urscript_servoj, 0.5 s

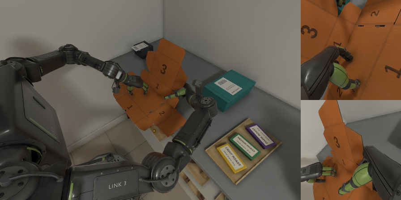R joints 58 20 -44 49 112 -67 3, 591 -38 922, -47 80 -38, 88 47 -9, 96, tips 15 -12 123, 23 107 123, 6 106 126, -10 40 66, -21 39 59. L joints 66 45 -82 115 38 -67 43, 486 128 840, 10 16 -98, -87 50 0, 64, tips 15 -8 124, 23 -85 125, 7 -88 126, -10 -40 66, -21 -39 60. Torso joints 386. Base. Camera 249 -404 1428, 34 56 -75, 81 -58 -7
servoj([1.0122, 0.3483, -0.7675, 0.8628, 1.9532, -1.1762, 0.0475]) # right
rq_move(0) # right
set_thumb([0.015, -0.012, 0.123]) # right
set_index([0.023, 0.107, 0.123]) # right
set_middle([0.006, 0.106, 0.126]) # right
set_ring([-0.010, 0.040, 0.066]) # right
set_little([-0.021, 0.039, 0.059]) # right
servoj([1.1563, 0.7813, -1.4395, 2.0016, 0.6629, -1.1655, 0.7478]) # left
rq_move(85) # left
set_thumb([0.015, -0.008, 0.124]) # left
set_index([0.023, -0.085, 0.125]) # left
set_middle([0.007, -0.088, 0.126]) # left
set_ring([-0.010, -0.040, 0.066]) # left
set_little([-0.021, -0.039, 0.060]) # left
set_torso([0.386])
set_base([0.000, 0.000, 0.0000])

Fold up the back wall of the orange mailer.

servoj([1.1049, 0.4081, -0.8649, 1.0399, 1.8059, -1.3179, -0.1220]) # right
set_index([0.024, 0.102, 0.125]) # right
set_little([-0.021, 0.039, 0.060]) # right
servoj([1.1685, 0.6768, -1.5923, 2.0615, 0.3225, -1.3718, 0.6696]) # left
rq_move(88) # left
set_index([0.024, -0.086, 0.125]) # left
set_middle([0.006, -0.085, 0.125]) # left
set_ring([-0.010, -0.040, 0.065]) # left
set_little([-0.021, -0.039, 0.059]) # left
set_base([0.000, 0.000, -0.0002])
